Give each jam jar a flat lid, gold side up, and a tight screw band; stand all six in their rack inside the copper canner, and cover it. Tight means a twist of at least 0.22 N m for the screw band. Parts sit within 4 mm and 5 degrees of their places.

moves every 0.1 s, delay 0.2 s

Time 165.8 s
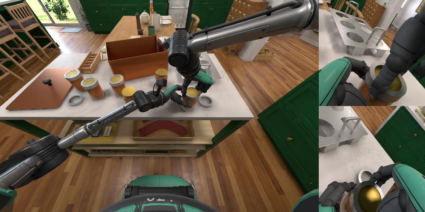C552 R534580327500600500593500537062t515508624i523586625m506585625r490543556l478542551e582504283 L533594326588544483482500402056t515489625i524419625m507416625r490458556l478459551e414586267 E500543

R499499500t501510500i500494500m500495500
R499499500t499500500i499500500m499500500
Rt500499500i500501500m500501500
R499499500t500498500i500501500m500501500
Rt500498500i500501500m500502500
R500499500500499500500t500496500i500503500m500503500
R500500500500484500500t500494500i500506500m501507500r500498504l500498504e507495494
R500500500500463500500m501505500r500499504l500499503
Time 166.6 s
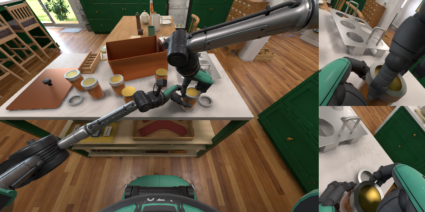C552 R534580327500600500593500537070t515505625i523590625m505589625r490543556l478542551e582504283 L533594326588544483482500402056t515489625i524419625m507416625r490458556l478459551e414586267 E500543

R501499499500450501500t500498500i501502500r500498507l501498505
R501499498500446501500e544503472
R500500499500445501500r500500503l500500502
R499500499501445501500r500500502l500500502
R500500499501446501500r500500502
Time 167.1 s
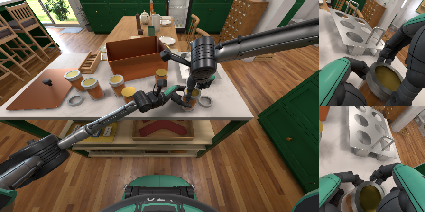C552 R533580327500600499536501593078t515500625i524594625m506594625r490541563l479539556e599504272 L533594326588544483482500402056t515489625i524419625m507416625r490458556l478459551e414586267 E500543

R501499499501447501500l501499503
R501499500500450501500r500500502l500500502
R500500500500454501500
R500500501500457501500
R500499501501458501500e507523499
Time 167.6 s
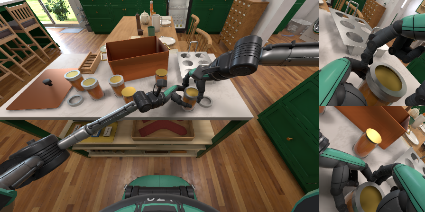C552 R533580326501600500442501581078t515500625i524593625m506594625r490541566l478539559e614514259 L533594326588544483482500402056t515489625i524419625m507416625r490458556l478459551e414586267 E500543

R500499501500458502500e504530505 Le500500500
R501501500500455501500e498533513
R500501500500450501500
R500500500500446501500
R499498500500445501500
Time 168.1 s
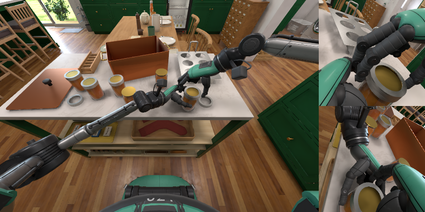C552 R534580326501600501403500523078t515500625i524593625m506594625r490541566l478539560e614526263 L533593326588544483482500402056t515489625i524419625m507416625r490458556l478459551e414586267 E500543

R499500499500445500500
R500500500500445500500e463504537
R500500500500444499500
R500500500500444499500e458493530
R500501500500445499500t500504500i500494500m500495500
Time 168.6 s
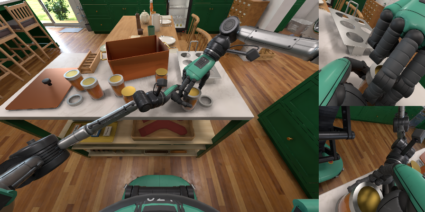C552 R534580327498600501427499432078t515500625i524593625m506594625r490541566l478539560e599530280 L533594326588544483482500402056t515489625i524419625m507416625r490458556l478459551e414586267 E500543

R500499500500445498500e460492522
R500500499500455498500t500504500i500494500m500495500e469491515
R500499500500475498500t500504500i500494500m500495500
R501498500t500504500i500494500m500495500
Rt500504500i500499500m500495500
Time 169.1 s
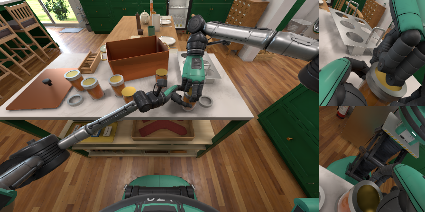C552 R533580327498600500499500400066t515505625i524586625m506586625r490541566l478539560e583527289 L533594326588544484482500402056t516489625i524419625m507416625r490458556l478459551e414586267 E500543

Rt500499500m500495500 Lt502462491r500499499
Rt500505500i500496500m500498500
Rt501519499i499489500m500492499r500500497l501500498
Rt502532496i499483499m500486497
R500500500501502500500t502529496i499484499r500500497l501500497
R500500500501520500500t502527496m500486497r500500497
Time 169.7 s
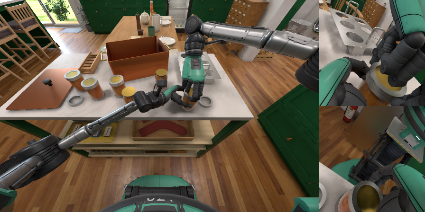C552 R533580327499600500499500400062t515508624i524585625m506584625r490541564l479539558e583527290 L533594326588544483482500402056t515489625i524419625m507416625r490457556l478459551e414586267 E500543

R501500500500540500500t502526497r500500497l501500498e525501488
R501500500500552500500t502524498i498485499m500487498r500500497l500500498
R501500499500555500500m500488498r500500497l500500498
R501500499500556500500i499486499l500500498e541499471
R500500499500556500500t504524498i499487499m500489498r500501497l500501498
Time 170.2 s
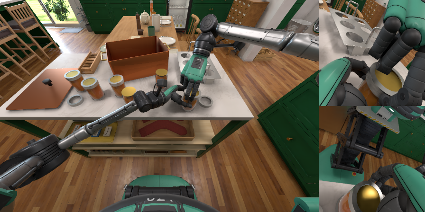C552 R534580327500600501430501428062t514507624i524584625m506583625r490540560l479539554e595528283 L533594326588544483482500402056t515489625i524419625m507416625r490457556l478459551e414586267 E500543

R500500499500555500500
R500501498500555501500e534496463
R500501498500555501500r499501498l500501499
R500501498500553500500
R499501498500550500500e515490476
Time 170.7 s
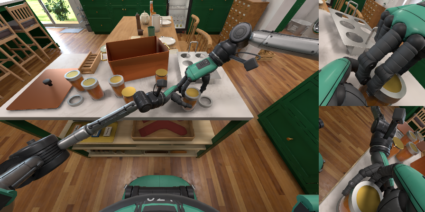C552 R534581327501600500400501508062t514506624i524584625m506583625r490541557l479541552e612526266 L533594326588544483481500402056t515489625i524419625m507416625r490457556l478459551e414586267 E500543

R499501498500547500500
R499501497500545500500
R499501497500544500500t506524498i499488499r500501500l500501499
R498501498500544500500
R498502498500547499500
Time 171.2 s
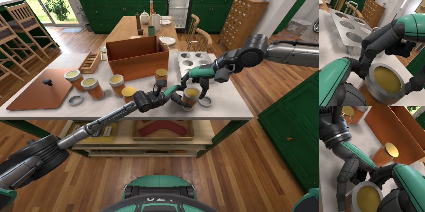C552 R534580327500600500446500584062t513507624i524584625m506583625r490542556l478542551e617521258 L533593326588544483481500402056t514489625i524419625m507416625r490457556l478459551e414586267 E500543

R498502498500552499500
R498502498500555499500
R498502498499555499500e462485539
R498501499499555499500m499490498
R498501499499555499500e454492537
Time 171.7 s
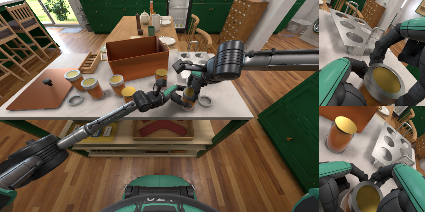C552 R534580327500600500536500593062t514507625i524584625m506583625r490543556l478542551e606516271 L533593326588544483482500402056t515489625i524419625m507416625r490457556l478459551e413585267 E500543

R497501499499555499500e455496533
R497501499499554499500t507524498e454487524
R498501500499538499500t514523498i497487499m500488498e467485514
R499500500500518500500t519522498
Rt521522498 Lt505463491
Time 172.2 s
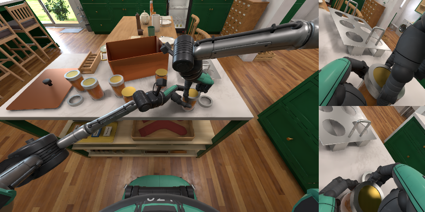C552 R534581327500600500592500540060t505509624i525584625m506583625r490543556l478542551e586511285 L533594327588544482481499402057t514488624i524418625m507416625r490457556l478459551e414585268 E500543

R500500501 L503501499501499500500
R499500502499503500500t519525497i496485498m499489498
R498500501499511500500t517530495i496483498m499486497
R499500501500521500500t516531495e483493505
R499500501501520500500t516531495
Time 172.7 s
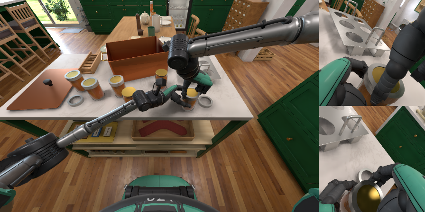C552 R534581327500600499594500534061t512508624i525585625m505583625r490543556l478542551e584511286 L533594327588544482480499402057t514488624i524418625m507415625r490457556l478459551e413585268 E500543

R499499501500512500500t518531495
Lt508463491
Rt512530495m500484497
Rt510526497i497485499m500486498 L500501501t507468493i497517497m499517496
Rt504511500i498494500m500494500 Lt503486499i499507499m499507499
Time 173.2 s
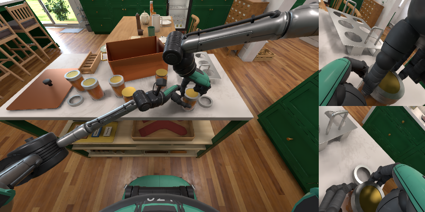C552 R534581327500600500598500519062t516508625i525584625m505585625r490543556l478542551e581509286 L533594326588544481479500402057t513488624i525418626m507415626r490457556l478459551e413584268 E500543

R500499500t500499500i500501500m499500500 Lt499500500i500499500m500499500
Rm500501500 Lt500501500
Rt501499500i500502500m500501500 Lt500501500i500498500m500498500
Rt501498500i500502500m500502500 L500500500t500501500i500498500m500498500
Rt501495500i499504500m500504500 Lt500503500i500495500m500496500r500500501
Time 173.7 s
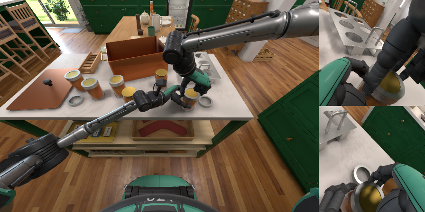C552 R534581327500600499599500517067t516506625i525587625m505587626r490543556l478542551e580509286 L533594326588544483481500402062t513491624i525416626m507413626r490457556l478459551e413585267 E500543

Rt500494500i499507500m501508500r500498504l500499501 Lt501510500i500491500m500491500r500501502l500501501
Rt499496500i498506500m501506500r500499504l500498503 Li499492500m499492500r500502506l500502505
Ri499502500m501502500r500500505l500499505 Lt502506500i499496500m499496500r500501504l500501504
Rr500499505l501499503 Lt501501500m499501500r500501506l501501506
Rr500499505l502498504 Lr500501505
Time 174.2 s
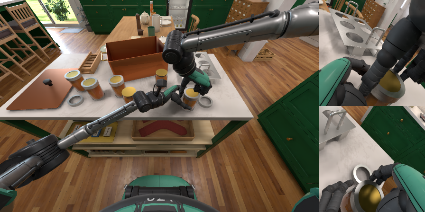C552 R534581327500600499599500517079t515500625i524594625m506594626r490542561l478540555e580509286 L533594326588544483481500402080t514501624i524407626m507405626r490459561l478460555e414586267 E500543

R500499500r500498503l501498503 Ll501501504
R502489500500497500500r500500502l500499504e502490495 Lt500499500r500500502
R506476502500494500500t500499500i500502500m500502500l500500502e504477488 L499499500r500500501l500500501
R516474505501486500500t500498500i500503500m500503500e517477481 L489494501
R527483507500475500500t500498500e534488476 L476487504t500501500i500498499m500499499
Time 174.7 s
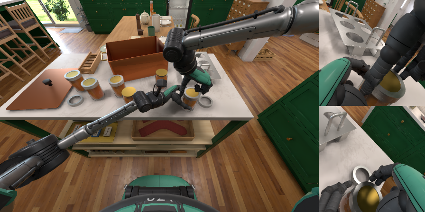C552 R535576327500600499598500521079t515499625i524594625m506594626r490540566l478539559e581505284 L533594326588544483481500402079t515500624i524407626m506406626r490460566l479461559e414586267 E500543

R534493509500469500500e543499473 L469474507499498502500t500503500i500497499m500497499
R534500510500467500500e545504470 L469460509499496504500i500497500
R529508509500466500500 L477449508497493507500
R524513507500465500500 L488440508496490509500e501476523
R518520504500466500500e537528473 L494439509496486510500e511475531
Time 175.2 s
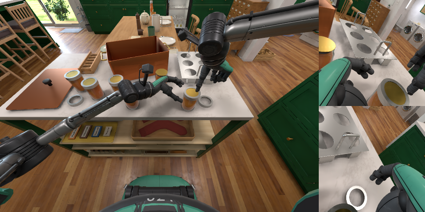C552 R550573332500600499574500567084t515497625i524596625m506596626r490540566l479539559e601504270 L519578330587548488487497401084t515503624i524403625m506403625r490460566l478461559e404577269 E500543

R513525503500466501500e533533475 L493441512496482511500e518472534
R508529502500467501500e528536477 L490459515497476510500e521477529
R504530501501469501500e522531479 L488481517499471509500e521484522
R502528500501474501500 L486498517501467506500e520494515
R500523500501479501500 L484501516504466502500e521499511
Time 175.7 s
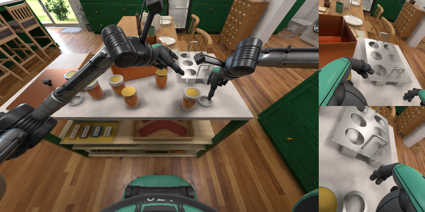C552 R556586333501600499523501597084t515497625i524596625m506596626r490540566l479539559e616519258 L514556338577562515525492403084t515503624i524404625m506403625r490460566l478461559e412565283 E500543

R500515500500487500500e506512493 L483506514507466499500e519504506
R500507500500495500500 L483513513509467497500
R500501500 L484529510511469495500
L486548507511472494500e511525489
L488559505511476494500e510528485
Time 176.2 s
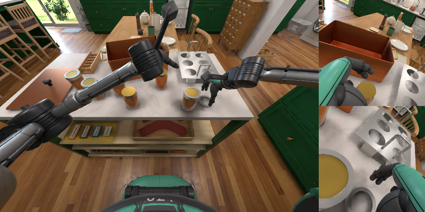C552 R557593333501600500503500600084t515497625i524596625m506596626r490540566l479539559e619524255 L504563348553553566577501436084t515503624i524404625m506403625r490460566l478461559e421569284 E500543

L489559504512479494500e514535478
L491551502511482494500e518539473
L493540500509486495500e519536472
L495524500505491497500e513523480
L498511499e506510490
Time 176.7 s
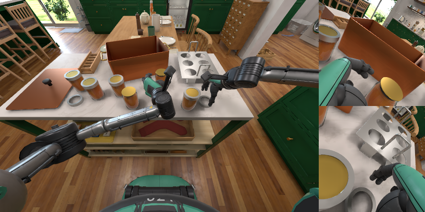C552 R557593333501600500503500600084t515497625i524596625m506596626r490540566l479539559e619524254 L498587350534536587593502463084t515503624i524404625m506403625r490460566l478461559e428586273 E500543

hold
hold
hold
hold
R502509499500499501500 L503501509500501499500e505503498
R504517498500498501500t500502500i500497500m500498500 L505503518e511505497
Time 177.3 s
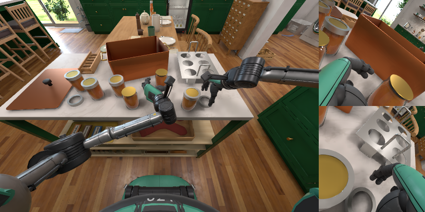C552 R557593333501600500503500600084t515497625i524596625m506596626r490540566l479539559e619524255 L498590350532534588594501466084t515503624i524404625m506403625r490460566l478461559e429589271 E500543

R504521499t500504500i500495500m500496500 L507506523500501499500
R502518500t500504500i500495500m500496500e501513500 L508507523t500497500i500503500m500503500
R500511500t500504500i500495500m500496500e501511500 L507507521t500494500i500505500m500506500
R501504499501500500500t500504500i500495500m500495500e501503499 L506505516
Rt500504500i500495500e501499499 L503504509t500495500i500505500m500505500
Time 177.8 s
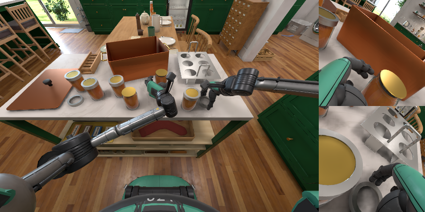C552 R558602334500600500501500600073t515503625i524590625m506592626r490540566l479539559e619529254 L501594362533534588594500465076t515498624i524407625m506407625r490460566l478461559e436589272 E500543

Rt500504500i500495500m500495500 Lt500495500i500505500m500505500
Rt500504500i500495500m500495500 L500498501t500495500i500505500m500505500
Rt500499500i500500501m500495500 Lt500495500i500505500m500505500
Ri500501500m500495500 Lt500495500i500505500m500505500
Rm500495500 Lt500495500i500505500m500505500
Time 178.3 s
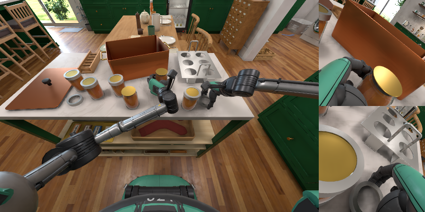C552 R558601333500600500501500600066t515505624i524586626m506586626r490540566l479539559e620528254 L502593363533534588594500465063t515492624i524414625m506414625r490460566l478461559e437588272 E500543

Rt500514500i499494500m500495499r500500499l500501499 Lt500501500i500505500m500500501
Rt501529497i499487499m500490497r500500497l501501498 Lt500499500i499500500
R499497500500499500500t502539493i499483498m500484496l501500497 Lt501486499i499505500m500506499r500500499l500500499
R498485503500497500500i499483498r500500497l501500497 Lt502471496i499512499m500514497r500500497l501500497
R495471508500493500500t503538493i498480498m500480496r500500497 Lt503463491i499518497m500518495
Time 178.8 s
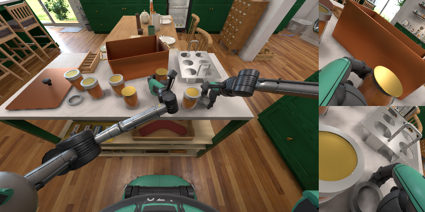C552 R558600333500600500500500600062t515508624i524585625m506584625r490540563l479539557e620528254 L502593363533534588594500465057t515489624i523418626m506416625r490460565l478461559e437588272 E500543

R488467520499484500500t503537493r500500497l500500498 Lt502465492i499518497r500500497l501499497
R481469532499474500500r500500497l500500498 Lt502464491i498520497m499520496r500500497l501499497
R476473539500468500500
R475475540501466501500m500481496r500501497l500501498 Lr500500497l500500498
R474478538500466501500
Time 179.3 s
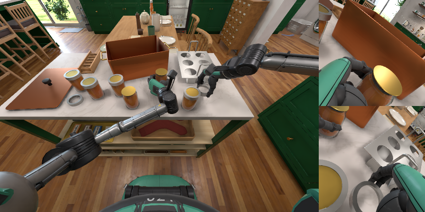C552 R551586345501600499467501595062t515508625i524584625m506584625r490540559l479539554e615523260 L502593363533534588594500465055t515488624i523419625m506417625r490460561l479460555e437588272 E500543

R473479536500467501500 Li499519497r500499497l500500498
R470482531501466501500r500501499l500501499
R467485525501466501500e464507534
R464488518501466501500e459508534 Lr500499499l500499499
R462489513501466501500t503538492r499501499l500501499e455508531
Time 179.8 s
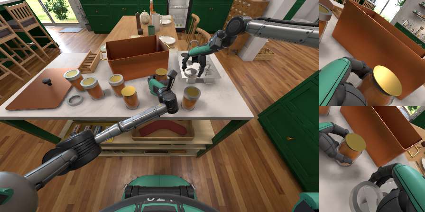C552 R534576363500600499416501554062t515508625i524585625m506584625r490542557l478541552e600524279 L502593363533534588594500465055t515488624i524419625m506417625r490459557l479460552e437589272 E500543

R459492507501466501500e451508528
R457494503501467500500 Lr499499499l500499499
R456497498501468500500
R458498494500470500500
R464499493500476500500
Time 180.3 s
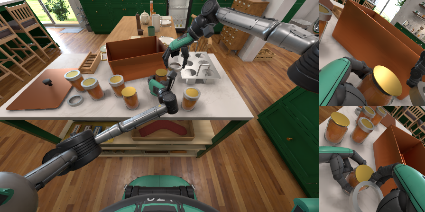C552 R515573366500600500400500503062t515508625i524585625m506584625r489542556l478542551e573528293 L502594363533534588594500465055t515488624i524419625m506417625r490458556l478458551e437588272 E500543

R473499494500482500500
R486500497500490500500
R495500499
hold
hold
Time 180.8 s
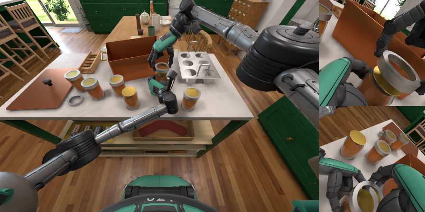C552 R503573363500600499403499475062t515508625i524585625m506584625r489542556l478542551e554529296 L502594363533534588594500465055t515488624i524419625m506417625r490458556l478458551e437588272 E500543

R499506501501500499500t502533494i498482498m500483496
R498513501t502530495i498484498m500484497
R498516501t502528496i498485499m500485498
R499513501500502500500t502527497i499486499m500486498
R500508501500513500500t502527497i499487499m500487498e527499499
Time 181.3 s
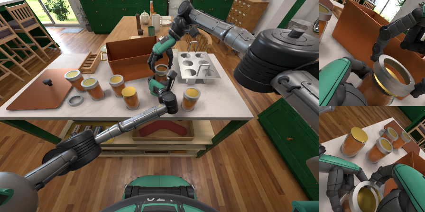C552 R503577364500600500403500475062t515507624i524584625m506584625r489542556l478542551e554531296 L502594363533534588594500465055t515488624i524419625m506417625r490458556l478458551e437588272 E500543

R500502500501525500500t502526497
R501501499500532500500t501525497i498488499m500488498
R501501499500539500500
R501501500500546500500e538477488
R500501499500547500500t501524497
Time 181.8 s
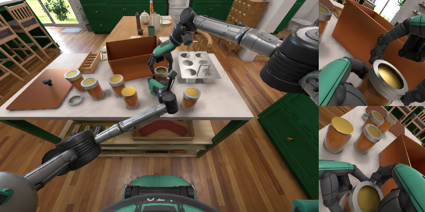C552 R502579364501600500404501527062t515507624i524585625m506584626r489542556l478542551e572528293 L502594363533534588594500465055t515488624i524419625m506417625r490458556l478458551e437588272 E500543

R500501499500544500500e509461490
R500502499500542499500
R500502499500542499500e481454492
R500502499500543499500t503524498i499489499m500489498
R500502499500545499500e471476498
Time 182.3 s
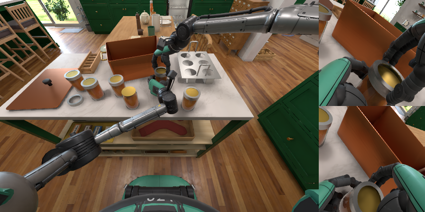C552 R502579364500600500451500587062t514507624i524584625m506584625r489542556l478542551e576509288 L502594363533534588594500465055t515488624i524419625m506417625r490458556l478458551e437589273 E500543

R500502499500547498500e477498504
R500501500500549498500e477515511
R499501501500550499500e475526515
R499501501500551499500t504524498
R499501501499551499500
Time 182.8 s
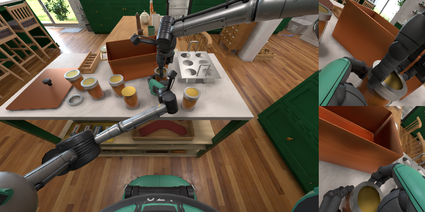C552 R503579364500600500524500597062t514506624i524584625m506584625r489542556l478542551e564508291 L502594363533534588594500465055t515487624i524419625m506417625r490458556l478458551e437589273 E500543

R499501500499551499500
R498501500500547499500e454528504
R499501500500530499500
R499501499499512499500 Lt501464491r500499499
Rt506525498
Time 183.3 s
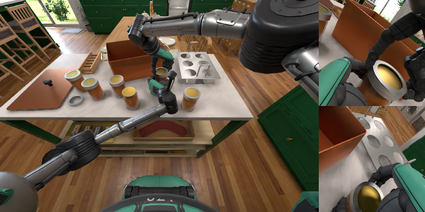C552 R503579364500600500587500550062t514506624i524584625m506584625r489542556l478542551e544519294 L502593363533534588594500465055t515487624i524419625m506417625r490458556l478458551e437588272 E500543

hold
R499500500500500500500t504519499i499492500m500492499
R499500501t501506500i500497500m500497500
Rt499499500i500501500m500501500e500505501
Rt499499500i500501500m500501500
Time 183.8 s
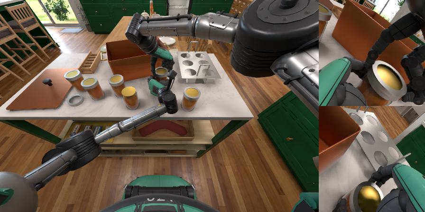C552 R503579364500600500587500549064t514505624i524585625m506584625r489542556l478542551e543519294 L502594363533534588594500465055t515487624i524419625m506417626r490457556l478458551e437588273 E500543

Rt500499500i500502500m500502500
Rt501498500i500502500m500502500
R500499499500497500500t501495500i500506500m500506500r500499501l500499501
R500499500500480500500t501495500i500507500m501508500r501497503e524496502
R500499500500462501500t501498500m501505500r500498506l500499504
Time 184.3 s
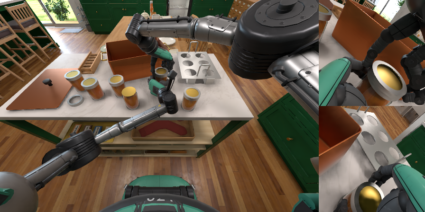C552 R503580364500600500587500550071t514502624i524588625m506588625r490542556l478542551e543520294 L502594363533534588594500465055t515487624i524419625m506417626r490457556l478458551e437588272 E500543

R501500499499452501500i500502500r500499505l501497504
R501499499500450501500l501498506e552492495
R500499499500449501500r500500502
R500499499500449501500r500500502
R501500499500450501500r500500502l501500502e539508492
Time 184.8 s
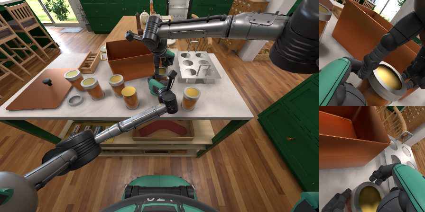C552 R502579364500600499525501597078t515500624i524593625m507593625r490540563l478539558e567517293 L502593363533534588594500465055t515487624i524419625m506417626r490457556l478458551e437588272 E500543

R501500500500450501500r500500502
R500499500500451501500r500500502
R500499501500453502500
R501499501500454502500
R501500501500455502500
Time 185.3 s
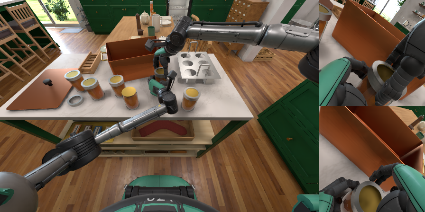C552 R502580364501600499441501581078t515500624i524593625m507593625r490540566l479539560e581525290 L502594363533534588594500465055t515487624i524419625m506417626r490457556l478458551e437588273 E500543

R500500500500453501500e484522507
R499500500500451501500t500501500i500499500
R500499500500455501500t500506500i500494500m500495500
R500500500500462501500
R500500501500468500500t500506500i500494500m500495500
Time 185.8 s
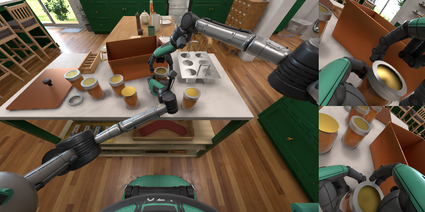C552 R503579364500600500401500511075t515502624i524591625m507592625r490540566l479539560e571535294 L502593363533534588594500465055t515487624i524419625m506417626r490457556l478458551e437588272 E500543

R500500500500474500500t500505500i500494500m500495500
R499499499500485500500t500505500i500499500m500495500
Rt499500500m500495500
Rt500511500i500495500m500496499r500500499l500500499
Rt501526498i499487500m500490498r500500497l500500498
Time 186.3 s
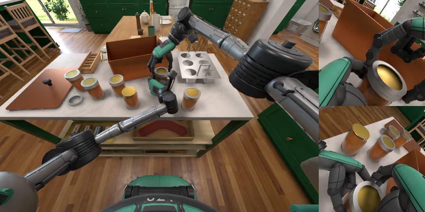C552 R502579364499600500403499475066t515505624i524587625m506585626r490540566l479539560e553535296 L502594363533534588594500465055t515487624i524419625m506417626r490457556l478458551e437588272 E500543

Rt502536494i499483499m499486497l501500497
Rt502531495i499485499r500500497
R500500500500505500500t501529496m500487498r500500497l501501497
R500500501500516500500t501527496i498486499e533500499
R500500500500525500500t501526497i498487499m500488498r500500497l500500498
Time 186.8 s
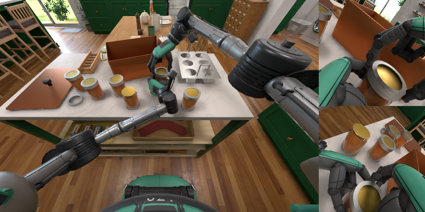C552 R503579364500600500402500480062t515508624i525585625m506585625r490540561l479539556e555535296 L502594363533534588594500465055t515487624i524419625m506417626r490457556l478458551e437588272 E500543

R501500499500531500500m500489498r500501497l500500498
R500500500500539500500t501525497l500500498
R500500500500545499500i499488499r500501498l500501498
R500501499500547500500r500501498e530478489
R500501499500547500500
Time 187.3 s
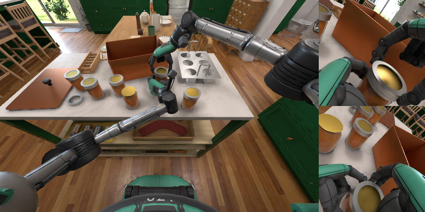C552 R503579364501600500407501537062t515508625i524585625m506585625r490541558l479540553e577533292 L502593363533534588594500465055t515487624i524419625m506417626r490457556l478458551e437588272 E500543

R499501499500546500500t501524497r500501499l500501499
R499501499500546499500
R499501500499547499500
R499501500499549499500t503524497r499501499l500501499e474481505
R500501500500551499500
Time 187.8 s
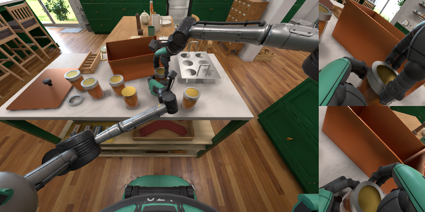C552 R503580364500600500464500593062t514508624i524585625m506585625r490542557l478541551e579520290 L502594363533534588594500465055t515487624i524419626m506417626r490457556l478458551e437588273 E500543

R499501500500551499500
R499501501499551499500e454498508
R499501501499551499500
R499501500499551498500
R499500500499551499500t504524498i498489500m500491499r500501500
